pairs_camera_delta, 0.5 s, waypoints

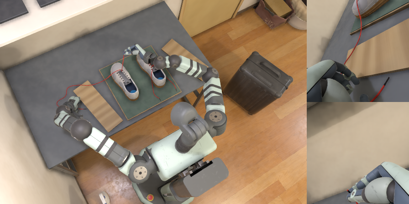R -151 -263 1396, -97 19 14, -13 -93 33, 0, tips 10 35 106, 14 43 105, 5 37 56, -8 35 50. L -437 24 1522, -7 35 94, -16 92 -35, 12, tips 15 -22 91, 15 -57 92, 5 -36 63, -8 -34 56. Base. Camera 2260, 6 -35 -94

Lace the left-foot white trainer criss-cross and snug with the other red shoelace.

R: position x=+0 y=+0 z=+0 thumb thumb_x=+2 thumb_y=+9 thumb_z=-2 index index_x=+1 index_y=-7 index_z=-2 middle middle_x=+0 middle_y=-1 middle_z=+0 ring ring_x=+0 ring_y=+0 ring_z=+0 | L: position x=-5 y=+11 z=+28 rotation rx=+0.2 ry=-0.6 rz=-1.2 grip=-2 thumb thumb_x=+0 thumb_y=-1 thumb_z=-1 index index_x=+0 index_y=+2 index_z=+0 middle middle_x=+0 middle_y=-1 middle_z=+0 ring ring_x=+0 ring_y=+0 ring_z=-1
